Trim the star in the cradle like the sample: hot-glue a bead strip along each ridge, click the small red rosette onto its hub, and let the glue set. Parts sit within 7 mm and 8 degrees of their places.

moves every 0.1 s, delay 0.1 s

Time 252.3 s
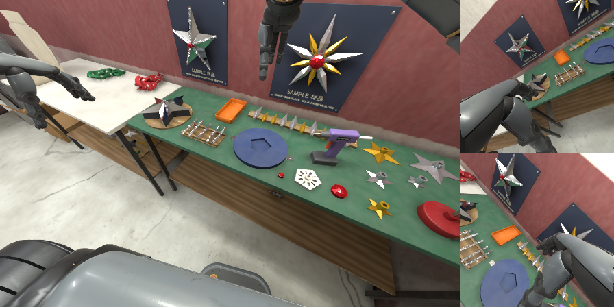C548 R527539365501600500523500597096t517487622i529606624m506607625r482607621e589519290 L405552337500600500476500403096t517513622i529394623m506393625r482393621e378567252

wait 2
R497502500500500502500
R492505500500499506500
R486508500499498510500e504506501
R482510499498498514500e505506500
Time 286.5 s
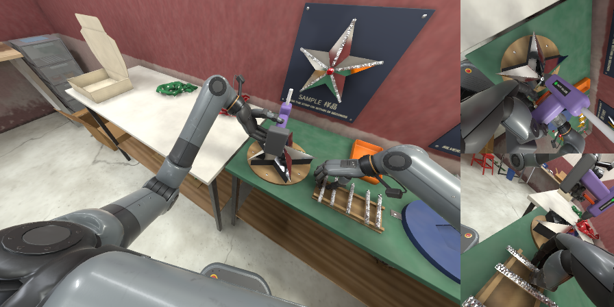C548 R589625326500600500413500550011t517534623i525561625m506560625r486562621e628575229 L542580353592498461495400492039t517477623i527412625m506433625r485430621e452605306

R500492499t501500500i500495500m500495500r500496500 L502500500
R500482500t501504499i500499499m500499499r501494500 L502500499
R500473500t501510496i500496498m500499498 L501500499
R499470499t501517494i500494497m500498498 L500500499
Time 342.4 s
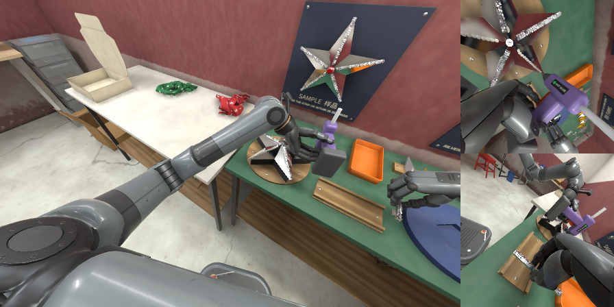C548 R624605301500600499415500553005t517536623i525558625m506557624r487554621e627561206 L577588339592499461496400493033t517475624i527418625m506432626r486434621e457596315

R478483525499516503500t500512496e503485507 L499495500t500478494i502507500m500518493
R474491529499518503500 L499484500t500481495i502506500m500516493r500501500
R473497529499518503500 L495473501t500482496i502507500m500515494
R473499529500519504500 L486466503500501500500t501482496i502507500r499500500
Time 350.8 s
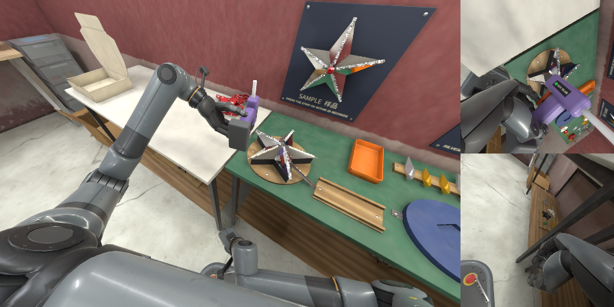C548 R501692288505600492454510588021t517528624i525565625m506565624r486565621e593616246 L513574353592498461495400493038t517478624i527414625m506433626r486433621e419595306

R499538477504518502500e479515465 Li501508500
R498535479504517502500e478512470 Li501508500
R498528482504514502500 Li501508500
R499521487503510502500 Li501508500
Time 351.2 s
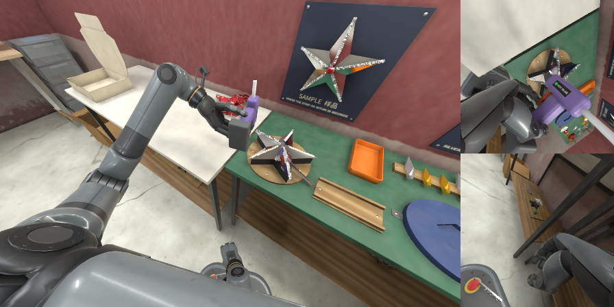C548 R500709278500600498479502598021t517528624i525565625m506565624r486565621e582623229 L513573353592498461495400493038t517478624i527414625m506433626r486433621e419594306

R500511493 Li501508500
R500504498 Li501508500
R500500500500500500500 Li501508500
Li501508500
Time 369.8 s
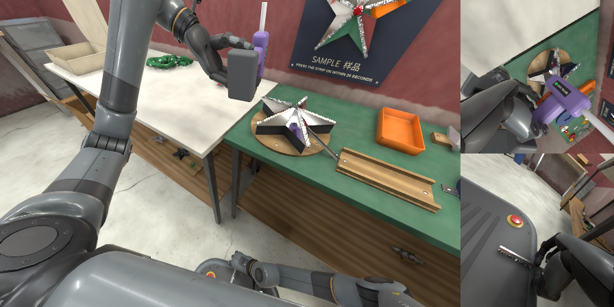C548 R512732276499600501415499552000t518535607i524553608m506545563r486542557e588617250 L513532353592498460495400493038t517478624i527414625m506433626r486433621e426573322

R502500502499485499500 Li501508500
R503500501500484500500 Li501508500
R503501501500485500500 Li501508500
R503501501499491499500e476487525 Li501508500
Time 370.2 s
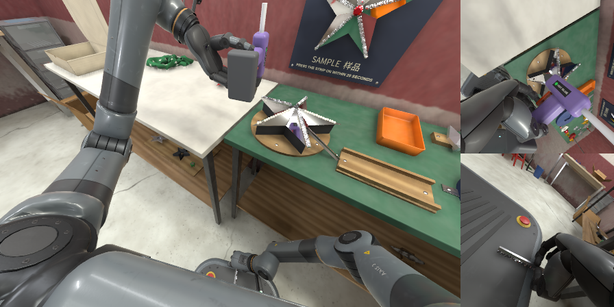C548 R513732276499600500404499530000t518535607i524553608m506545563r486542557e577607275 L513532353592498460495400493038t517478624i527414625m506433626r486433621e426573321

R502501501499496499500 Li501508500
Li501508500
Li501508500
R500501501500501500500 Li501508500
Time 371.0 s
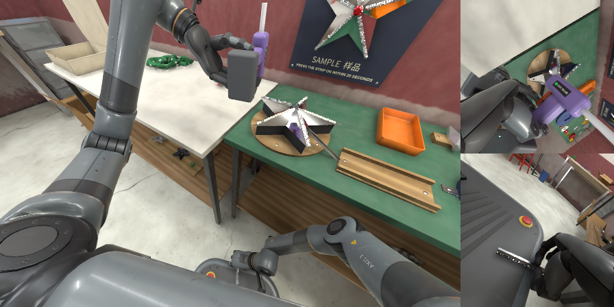C548 R514732277500600499405500531000t517535607i524553608m506545563r486542557e577607275 L513532353592498460495400493038t517478624i527414625m506433626r486433621e426573321

R502501503500513500500 Li501508500
R502501503501513500500 Li501508500
R502501502501513500500 Li501508500
R503501502501513500500 Li501508500
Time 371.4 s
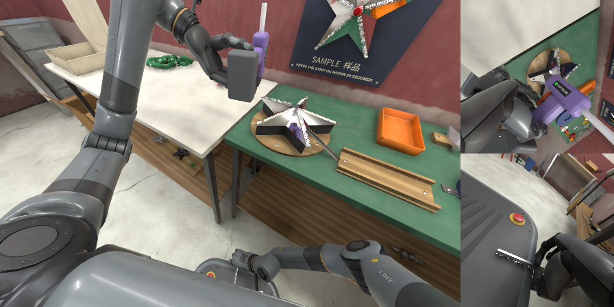C548 R514732278500600499412500547000t517535607i524553608m506545563r486542557e585612262 L513532353592498460495400493038t517478624i527414625m506433626r486433621e426573321

R503501502501513500500 Li501508500
R503501502501512499500 Li501508500
R502501502501508499500 Li501508500
Li501508500
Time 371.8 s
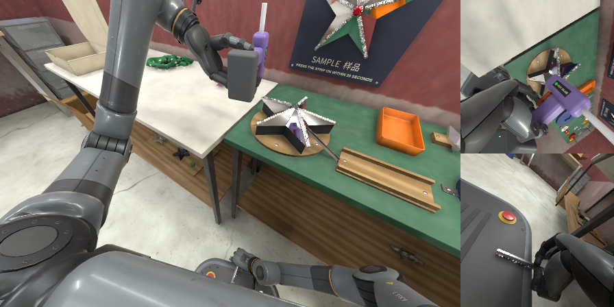C548 R514732279500600500421500562000t517535607i524553608m506545563r486542557e588616252 L513532353592498460495400493038t517478624i527414625m506433626r486433621e426573322

Li501508500
Li501508500
R500500500500500500500 Li501508500
Li501508500
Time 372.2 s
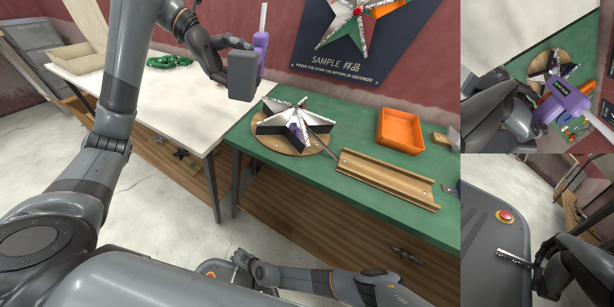C548 R514732279500600500423500564000t517535607i524553608m506545563r486542557e588617251 L513532353592498460495400493038t517478624i527414625m506433626r486433621e426573322

Li501508500
Li501508500
Rt501505498i500497499r500501500 Li501508500
Rt500502499i500499500 Li501508500
Rt500499500i500501500r500499500 Li501508500
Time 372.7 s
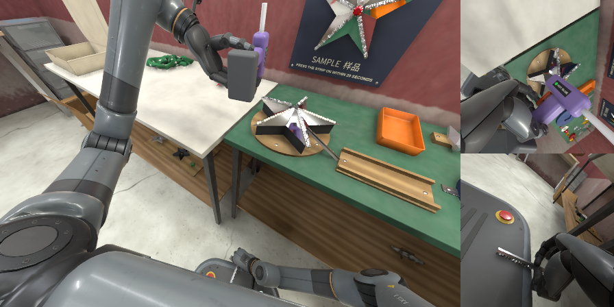C548 R514732279500600500423500564000t517535607i524553608m506545563r486542557e588617251 L513532353592498460495400493038t517478624i527414625m506433626r486433621e426573321

Rr500499500 Li501508500
Rt500498500i500502500 Li501508500
Rt500497500i500503500 Li501508500
Rt500496500i500504500 Li501508500
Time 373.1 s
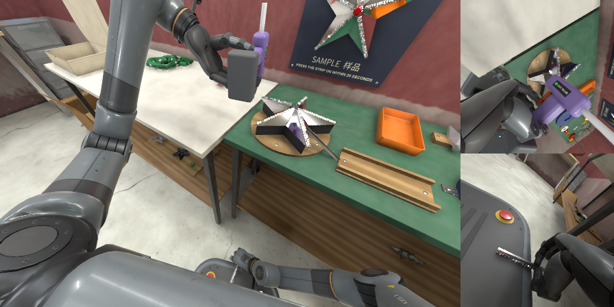C548 R515732279500600500423500564000t517535607i525554608m506545563r487542557e588617251 L513532353592498460495400493038t517478624i527414625m506433626r486433621e426573321

Rt500498500i500504500 Li501508500
Ri500504501m500499503r500499503 Li501508500
Rm500498507r500499505 Li501508500
Rm500499508r500500506 Li501508500
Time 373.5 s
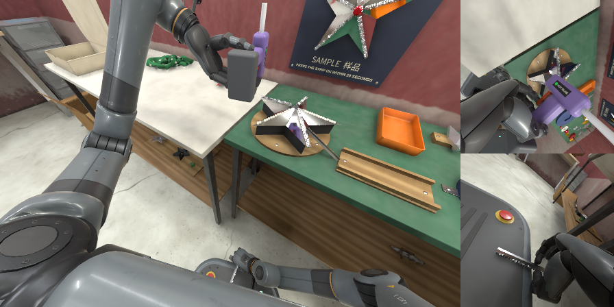C548 R515732279500600500423500564003t517532607i525559608m506544564r487541558e588617251 L513532353592498460495400493038t517478624i527414625m506433626r486433621e426573321

R500499500m500499507r500499506 Li501508500
R501499500i500501500m500501505r500499505 Li501508500
R502493500m500501504r500499504 Li501508500
R502485499 Li501508500
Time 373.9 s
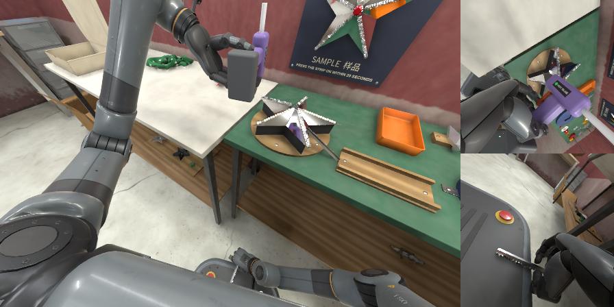C548 R515732279500600500423500564003t517532607i525560609m506543572r487540564e588616251 L513532353592498460495400493038t517478624i527414625m506433626r486433621e426573321

R507481495 Li501508500
R513482489 Li501508500
R517485486 Li501508500
R518488484e520488495 Li501508500
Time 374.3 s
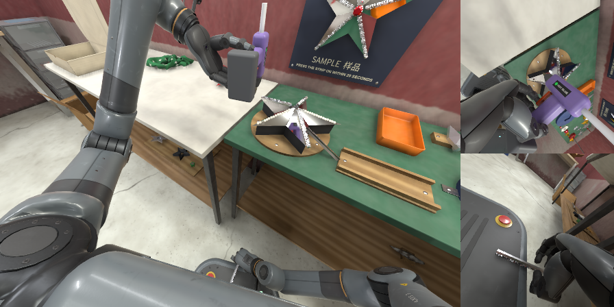C548 R518725277500600500423500564004t517532607i525561609m506544575r487540567e595612251 L513532353592498460495400493038t517478624i527414625m506433626r486433621e426573321

R517490485 Li501508500
R514492488 Li501508500
R508495492 Li501508500
Li501508500
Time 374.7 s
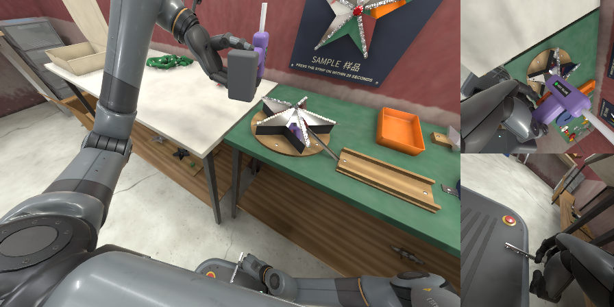C548 R525720270500600500423500564004t517532607i525561609m506544575r487540567e604607248 L513532353592498460495400493038t517478624i527414625m506433626r486433621e426573321

R500500499 Li501508500
Li501508500
Li501508500
Li501508500
Li501508500
R500501500 Li501508500
Li501508500
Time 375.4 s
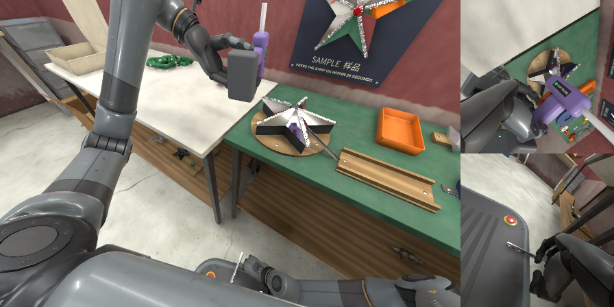C548 R525720270500600500423500564004t517532607i525561609m506544575r487540567e604607248 L513532353592498460495400493038t517478624i527414625m506433626r486433621e426573321

Li501508500
Li501508500
Li501508500
Rt501501501i500501501 Li501508500
Rt517509503i501514507m500500510r500500503 Li501508500
Rt538525499i503540510m500517537r500502522 Li501508500
Rt546542487i507569495m500565549r498535550 Li501508500
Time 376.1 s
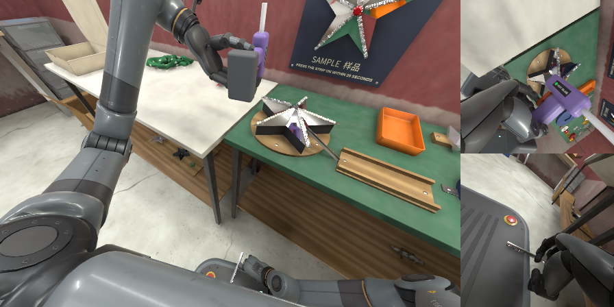C548 R525720270500600500423500564004t526535610i526568613m506544580r487540568e604607248 L513532353592498460495400493038t517478624i527414625m506433626r486433621e426573321

Rt533553472i507567481m500598524r493586540 Li501508500
Rt507550467m500593490r491602507 Li501508500
Rt492535475 Li501508500
Ri501505495 Li501508500
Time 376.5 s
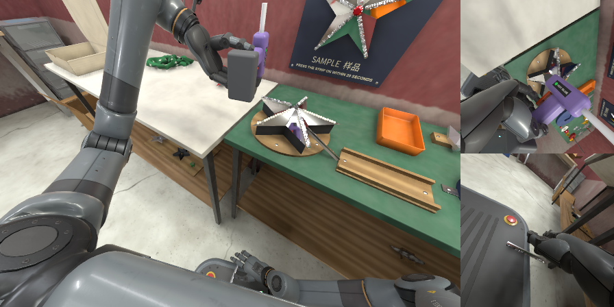C548 R525720270500600500423500564032t568592581i533640600m506642611r480628611e604607248 L513532353592498460495400493038t517478624i527414625m506433626r486433621e426573321

Rm500505495 Li501508500
Rt496502499m500497503 Li501508500
Ri500501499 Li501508500
Li501508500
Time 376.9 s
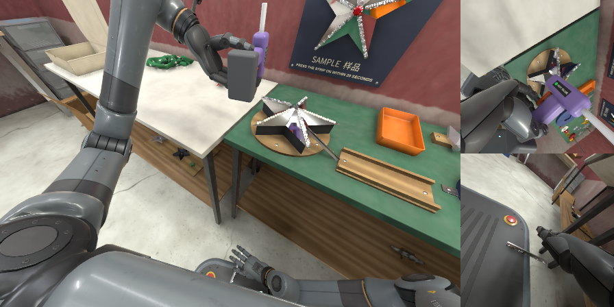C548 R525720270500600500423500564027t558603574i533643597m506650604r478644597e604607248 L513532353592498460495400493038t517478624i527414625m506433626r486433621e426573321

Ri500501499m500497503 Li501508500
Ri500501498m500497503 Li501508500
Rm500497503 Li501508500
Rm500496503 Li501508500
Ri500501498m500496503 Li501508500
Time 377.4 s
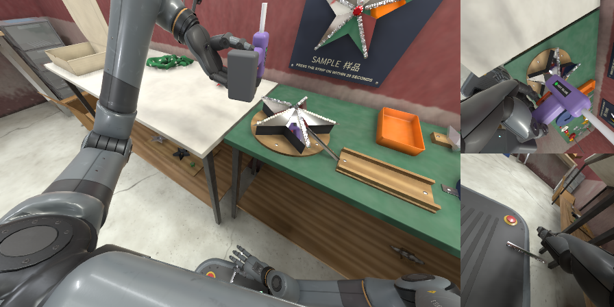C548 R525720270500600500423500564025t558603574i533643596m506646608r478644597e604607248 L513532353592498460495400493038t517478624i527414625m506433626r486433621e426573321

Ri500501498m500496503 Li501508500
Ri500501498m500496503 Li501508500
Ri500501498m500496503 Li501508500
Ri500501498m500496503 Li501508500
Ri500501498m500497502 Li501508500
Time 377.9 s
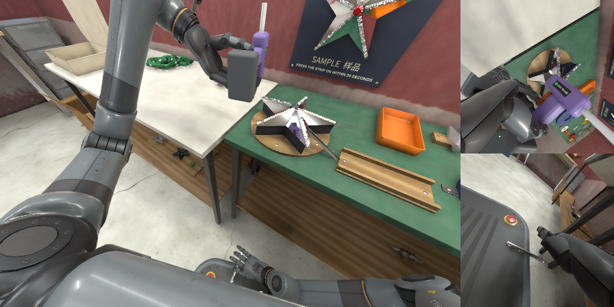C548 R525720270500600500423500564020t558603574i533641599m506640613r478644597e604607248 L513532353592498460495400493038t517478624i527414625m506433626r486433621e426573321

R500502498501501501500i500501498 Li501508500
R499508489503503503500i500501498 Li501508500
R499515477505505505500i500501499 Li501508500
R499522467508507507500e486516481 Li501508500
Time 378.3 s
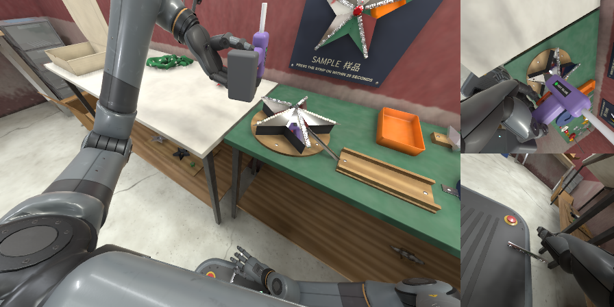C548 R525722267497600503425496566018t558603574i533639602m506637615r478644597e602610242 L513532353592498460495400493038t517478624i527414625m506433626r486433621e426573321

R499524464509507508500e480517486 Li501508500
R498519470507506508500 Li501508500
R498513479505504505500i500501499 Li501508500
R499507490502502502500 Li501508500
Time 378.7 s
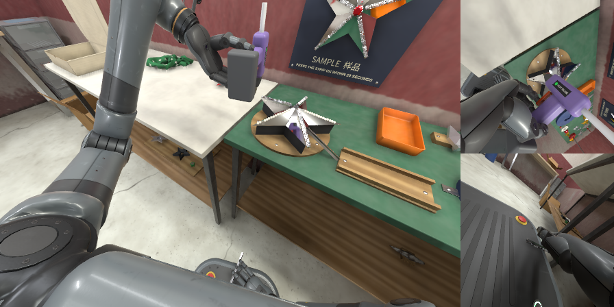C548 R524731255488598514432482571019t558603574i533640601m506637615r478644597e596616237 L513532353592498460495400493038t517478624i527414625m506433626r486433621e426573321

R500502497i500501499 Li501508500
Ri500501499 Li501508500
Ri500501499 Li501508500
Ri500501499 Li501508500
Ri500501499 Li501508500
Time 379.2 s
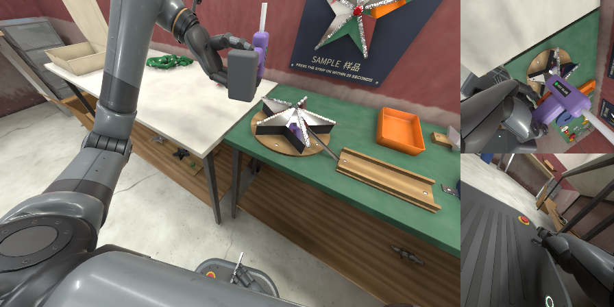C548 R524732252487598516434479572019t558603574i533641599m506637615r478644597e594617236 L513532353592498460495400493038t517478624i527414625m506433626r486433621e426573321

R499499501i500501499 Li501508500
R498499502i500501499 Li501508500
R498502502i500501499 Li501508500
R498505501i500501499 Li501508500
R499506499i500501499 Li501508500
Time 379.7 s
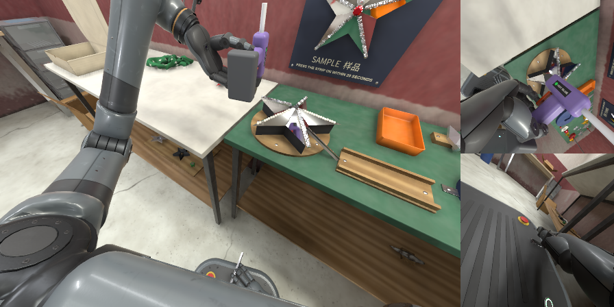C548 R523733253487598516434479572020t558603574i533642598m506637615r478644597e593618236 L513532353592498460495400493038t517478624i527414625m506433626r486433621e426573321

R501505499i500501499 Li501508500
R500503500i500501499m500499501 Li501508500
R498502501500500500500i500501499m500497502 Li501508500
Ri500501499 Li501508500
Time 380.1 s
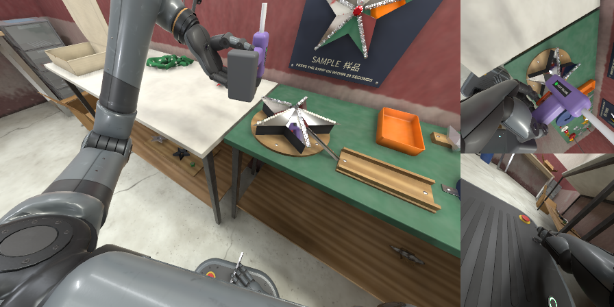C548 R523734253486598516434479572021t558603574i533643596m506639613r478644597e591618237 L513532353592498460495400493038t517478624i527414625m506433626r486433621e426573321

R498502501i500501499 Li501508500
R498502501i500501499 Li501508500
R498502501i500501499 Li501508500
R498501501i500501499 Li501508500
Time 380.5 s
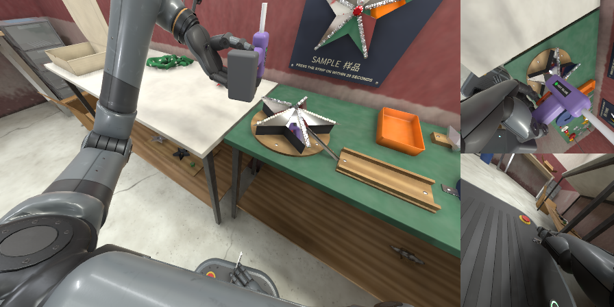C548 R522735253486598516434478572021t558603574i534644595m506637614r478644597e590619237 L513532353592498460495400493038t517478624i527414625m506433626r486433621e426573321

R498501501i500501499 Li501508500
R496501502i500501499 Li501508500
R495499503i500501498m500498501 Li501508500
R495493503 Li501508500
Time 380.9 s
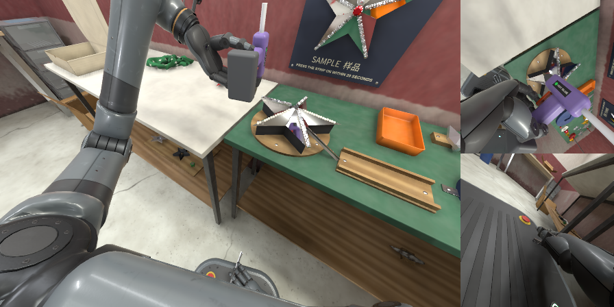C548 R521735254486598517434478572021t558603574i534645594m506637614r478644597e590619237 L513532353592498460495400493038t517478624i527414625m506433626r486433621e426573321

R497485502 Li501508500
R502485498i500501498 Li501508500
R510490494i500501498 Li501508500
R510495495i500501498 Li501508500
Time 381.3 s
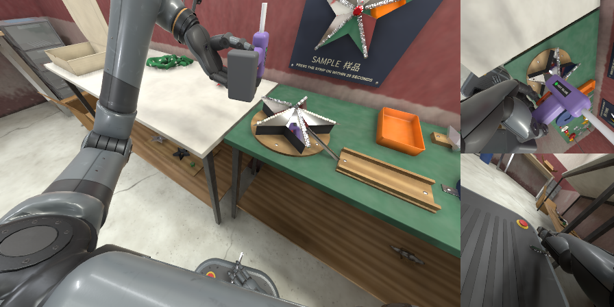C548 R520730254487598516434479572020t558603574i533643596m506635615r478644597e594617236 L513532353592498460495400493038t517478624i527414625m506433626r486433621e426573321

Ri500501498 Li501508500
Ri500501498 Li501508500
Ri500501498 Li501508500
Ri500501498 Li501508500
R501502500500499500500i500501498 Li501508500
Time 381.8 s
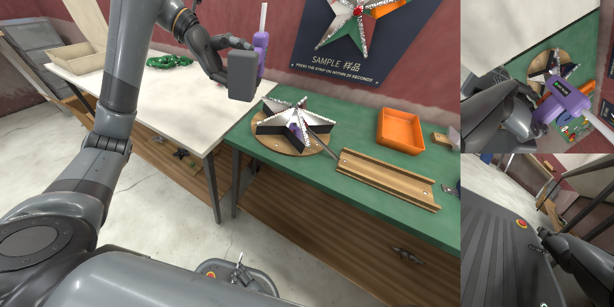C548 R523729253486598516434479572018t558603574i533641599m506635615r478644597e596616236 L513532353592498460495400493038t517478624i527414625m506433626r486433621e426573321

R502504500500498500500i500501498 Li501508500
R503505500500498500500i500501498 Li501508500
R503505500500498501500i500501498 Li501508500
R503505500500498500500i500501499 Li501508500
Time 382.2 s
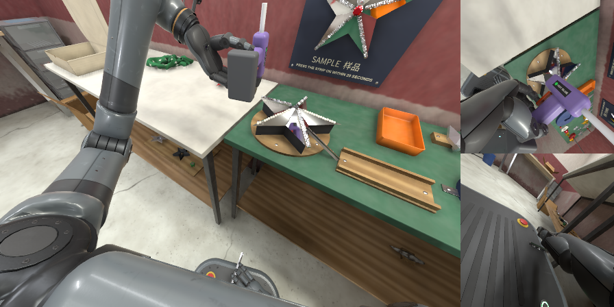C548 R523730253486598516432479571018t558603574i533639601m506635615r478644597e595616237 L513532353592498460495400493038t517478624i527414625m506433626r486433621e426573321

R503505500500498500500 Li501508500
R502505500 Li501508500
R500505500 Li501508500
R499505500 Li501508500
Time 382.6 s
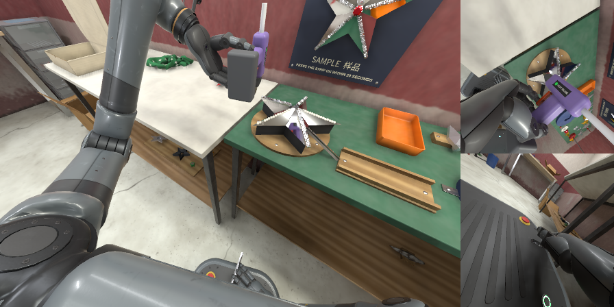C548 R525733253485598515431479569018t558603574i533639601m506635615r478644597e594617238 L513532353592498460495400493038t517478624i527414625m506433626r486433621e426573321

R500505500i500501499 Li501508500
R500504500 Li501508500
R500498500m500499501 Li501508500
Ri500501499 Li501508500
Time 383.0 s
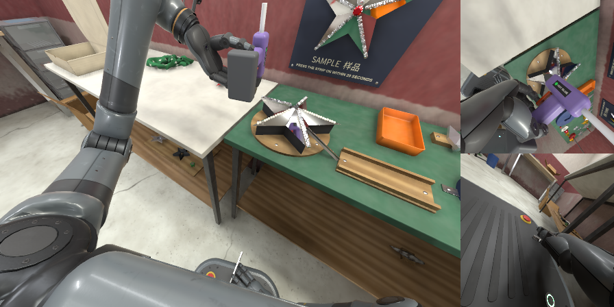C548 R524735253485598516431479569018t558603574i533640600m506635615r478644597e592617239 L513532353592498460495400493038t517478624i527414625m506433626r486433621e426573321

Ri500501499 Li501508500
Li501508500
Ri500501499 Li501508500
Ri500501499 Li501508500
R499500500 Li501508500
R497500500i500501499 Li501508500
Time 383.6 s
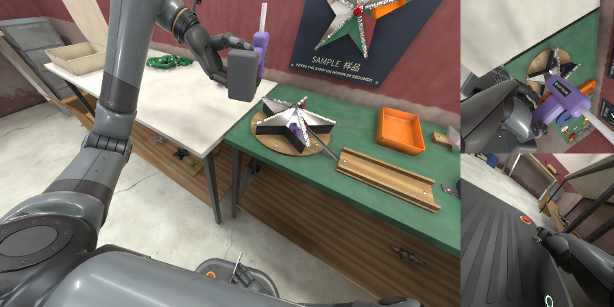C548 R524734253485598515431479569019t558603574i533642598m506635615r478644597e593617239 L513532353592498460495400493038t517478624i527414625m506433626r486433621e426573321

R495500501500501500500i500501499 Li501508500
R495499502500502500500 Li501508500
R495499501i500501499 Li501508500
R496500500500501500500i500501499 Li501508500
